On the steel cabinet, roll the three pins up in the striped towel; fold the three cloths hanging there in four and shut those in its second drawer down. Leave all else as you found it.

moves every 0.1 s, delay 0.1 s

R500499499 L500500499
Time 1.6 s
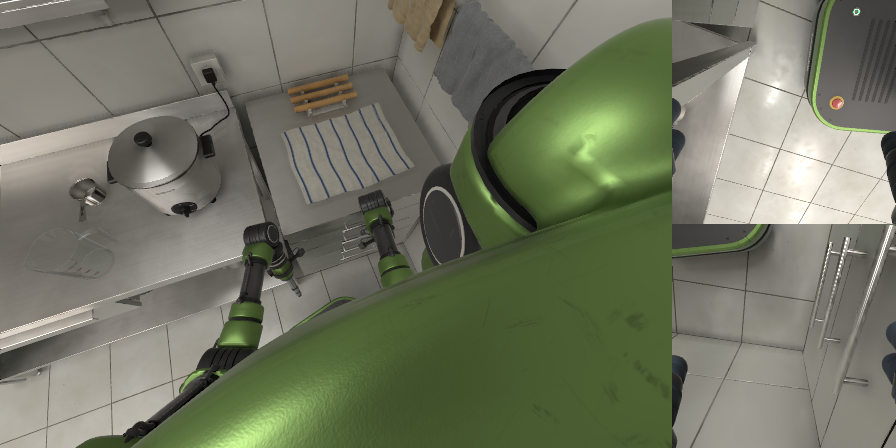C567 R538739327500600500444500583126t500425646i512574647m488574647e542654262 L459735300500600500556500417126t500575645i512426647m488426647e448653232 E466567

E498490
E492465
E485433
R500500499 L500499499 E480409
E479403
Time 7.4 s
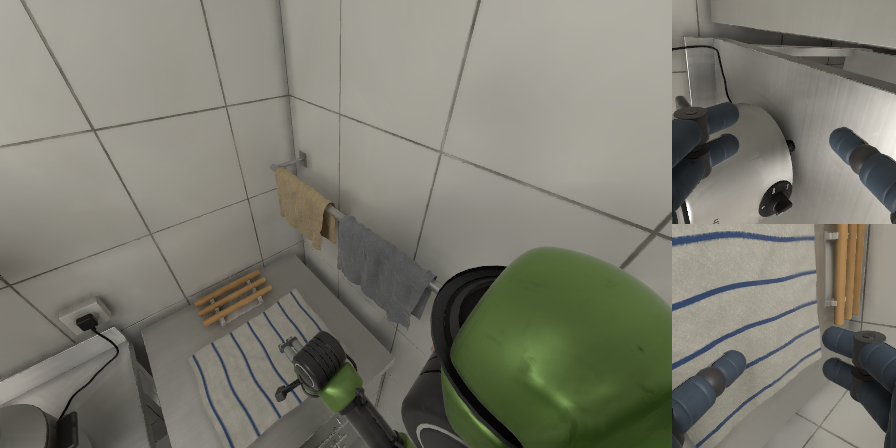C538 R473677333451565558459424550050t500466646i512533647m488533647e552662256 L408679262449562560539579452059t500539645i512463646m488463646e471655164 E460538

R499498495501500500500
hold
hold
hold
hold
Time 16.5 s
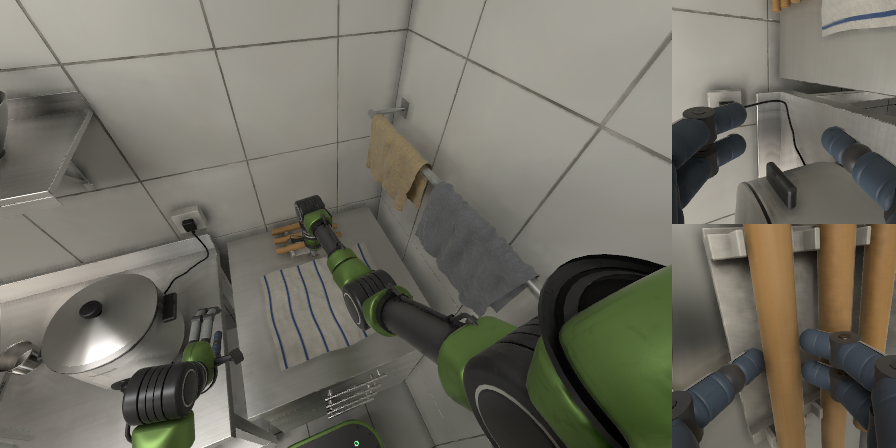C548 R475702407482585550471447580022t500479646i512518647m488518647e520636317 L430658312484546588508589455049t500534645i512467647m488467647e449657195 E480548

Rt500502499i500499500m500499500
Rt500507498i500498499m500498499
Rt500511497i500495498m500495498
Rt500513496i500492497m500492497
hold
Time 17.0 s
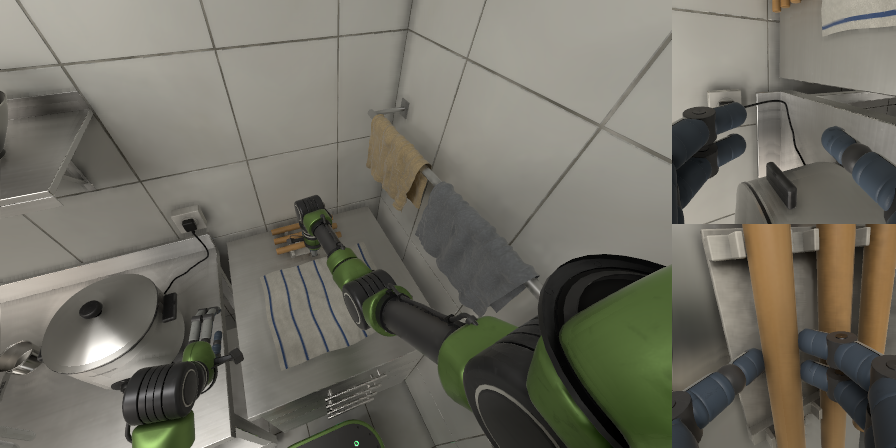C548 R475702407482585549471447580019t500480645i512517647m488517647e520636317 L430658312484546588508589455049t500534645i512467647m488467647e449657195 E480548

Ri500491497m500491497
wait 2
R500496500
R500492500
R501486499
R502482496
R505480488501500500500
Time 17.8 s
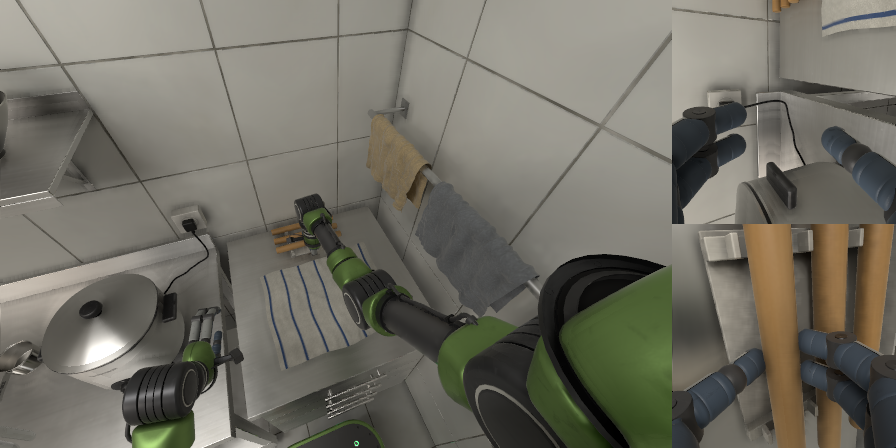C548 R475700407482585550471447580019t500481645i512517647m488517647e520636317 L430658312484546587508589455049t500534645i512467647m488467647e449657195 E480548

R508481478502500501500
R513486465
R516491455502500501500
R519496449501500500500
R520500446
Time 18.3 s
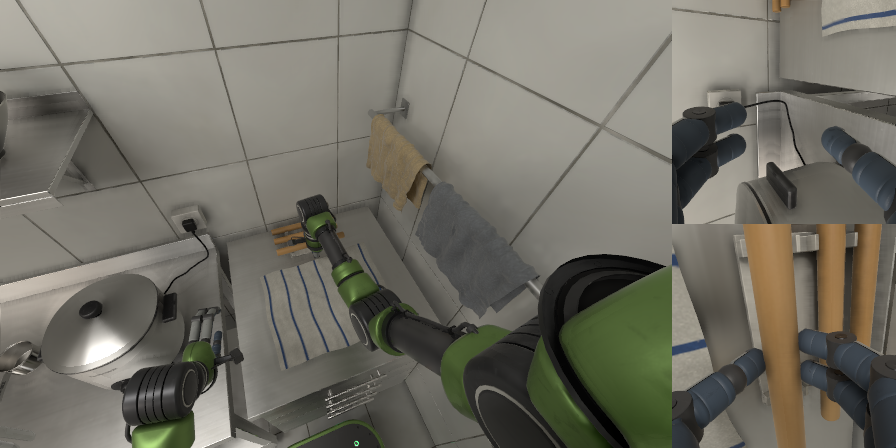C548 R479694396481584551471445579019t500481645i512517647m488517647e526647303 L430658311484546588508589455049t500534645i512467647m488467647e449657195 E480548

R521503446499500499500
R521505446498500499500
R519506453
R513504468499500500500
hold
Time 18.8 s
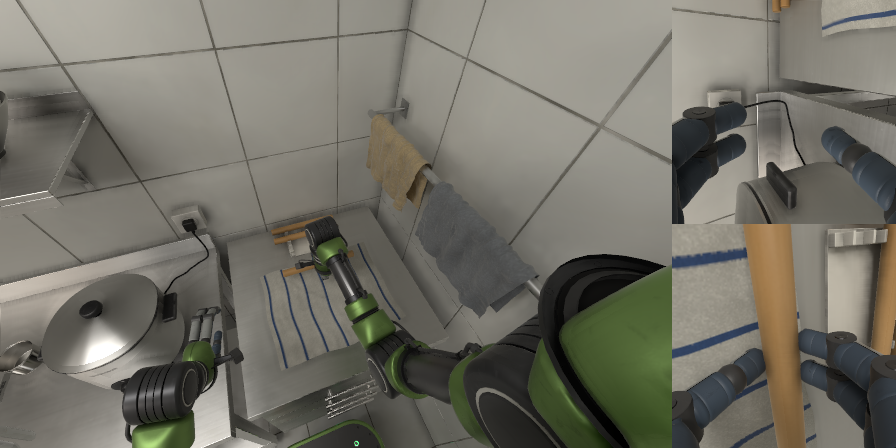C548 R487696376482584550471446579019t500481645i512517647m488517647e534656287 L430658312484546588508589455049t500534645i512467647m488467647e449657195 E480548

R502500494
L501500500
hold
hold
hold
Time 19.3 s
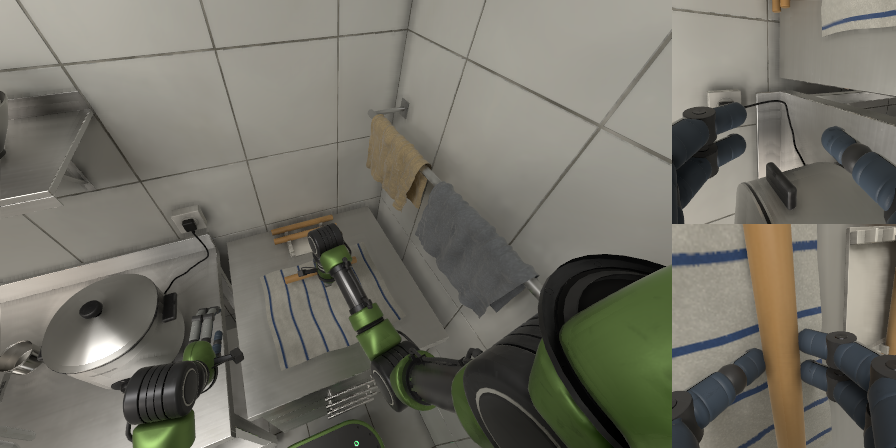C548 R488696374482585550471447579019t500481645i512517647m488517647e534656286 L430658312484546587508589455049t500534645i512467647m488467647e449657195 E480548

R503500493
R505501486501500500500
R509503476502500501500
R512505469
R514506465502500501500
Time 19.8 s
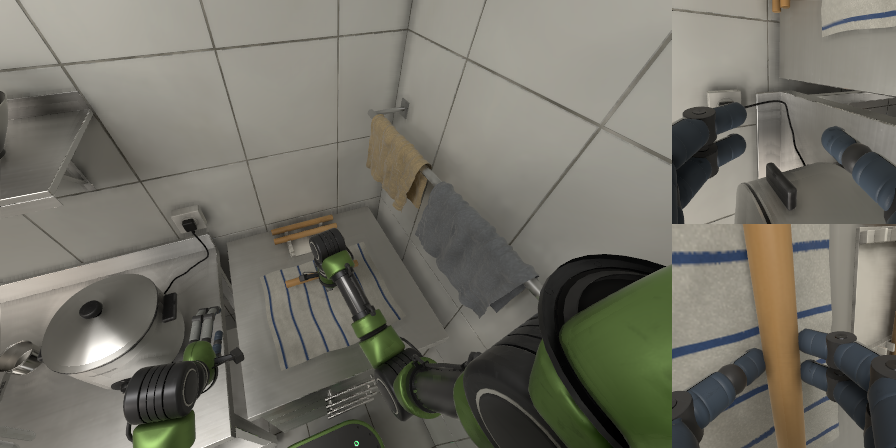C548 R491697367481584551471445579019t500481645i512517647m488517647e538658279 L430658312484546587508589455049t500534645i512467647m488467647e449657195 E480548

R513506466502500500500
R511508472501500500500
R508509478
R506510483498500499500
R505510486
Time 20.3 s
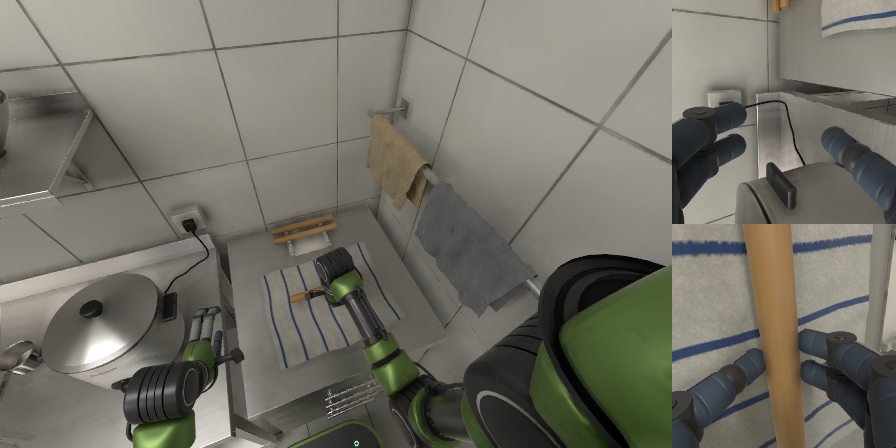C548 R494701358481583552471445578019t500481645i512517647m488517647e543660269 L430658312484546588508589455049t500534645i512467647m488467647e449657196 E480548

R504508489497500499500
R503506491
R502503494
hold
hold
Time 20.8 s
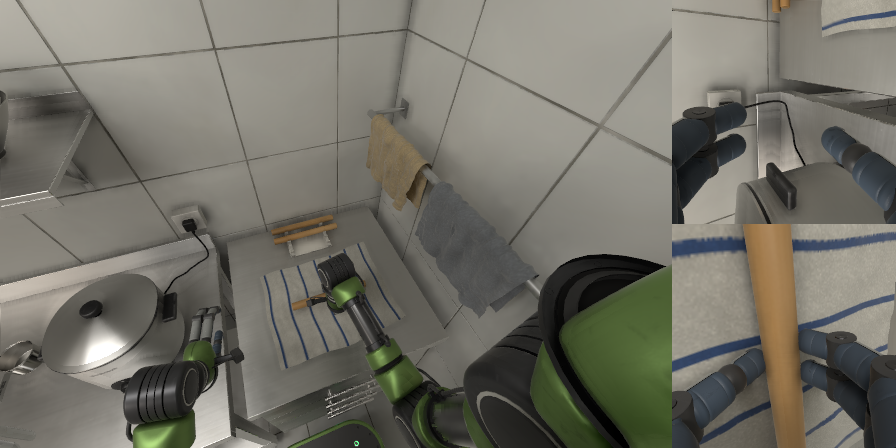C548 R495703354482585550471447580019t500481645i512517647m488517647e544661268 L430658312484546587508589455049t500534645i512467647m488467647e449657195 E480548

hold
Rt500508498i500493498m500493498
R500499500t500503499i500498499m500498499
R500498501t500499500i500501500m500501500
Rt500498500i500502500m500502500
R500498501t500497500i500503500m500503500
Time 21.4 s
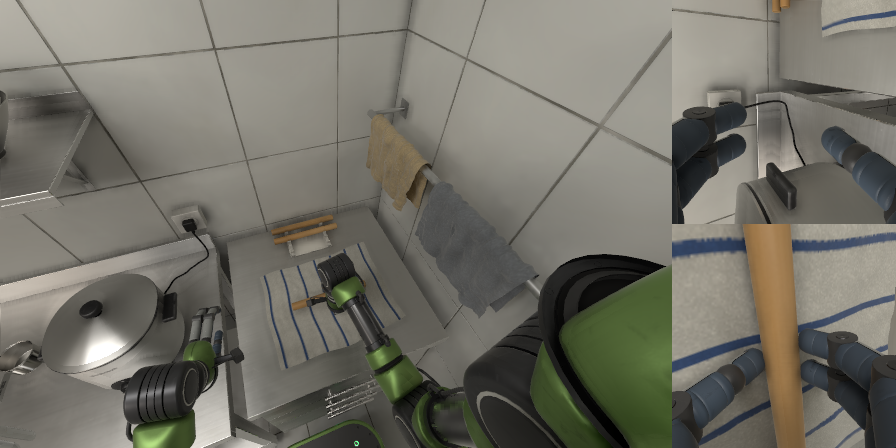C548 R495703355482585550471447580022t500479646i512518647m488518647e544660268 L430658312484546588508589455049t500534645i512467647m488467647e449657195 E480548

Ri500505500m500505500
R500499500
hold
hold
hold
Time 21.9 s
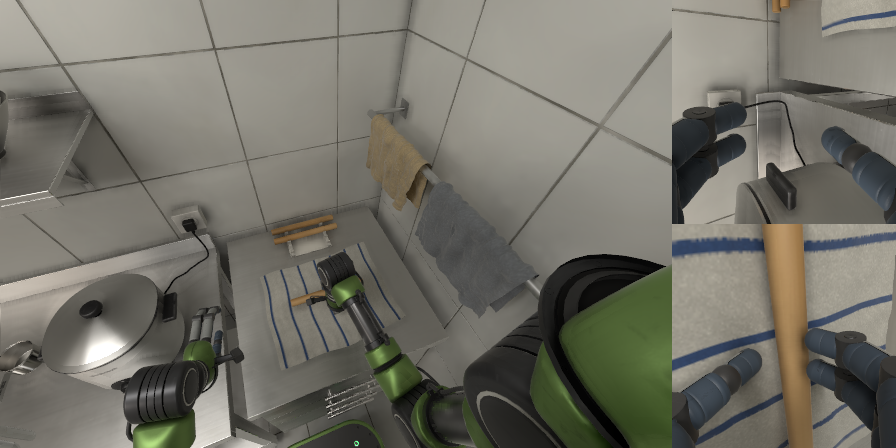C548 R495703355482585550471447580029t500477646i512522647m488522647e544660268 L430658312484546587508589455049t500534645i512467647m488467647e449657195 E480548

R501496499501500500500t500497500i500503500m500503500
R501491499502500501500
R500484500504500502500m500502500
R499478503506500502500i500501500
R496477511506500502500
